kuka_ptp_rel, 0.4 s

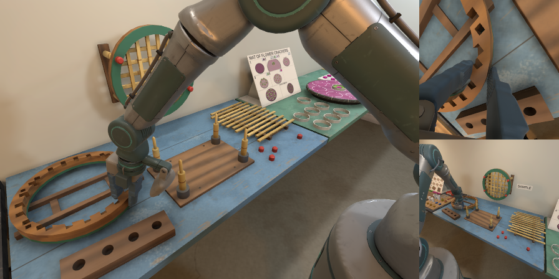R joints -39 46 93 1 28 -93, 539 417 39, 17 15 -97, -73 -64 -23, 32. Torso joints 160. Base. Camera 60 455 516, 71 -45 -54, -53 -85 0

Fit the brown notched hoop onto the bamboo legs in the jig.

PTP_REL {A1 0.00, A2 -1.11, A3 -0.05, A4 -0.04, A5 1.34, A6 0.06}
GRIP(22.3)
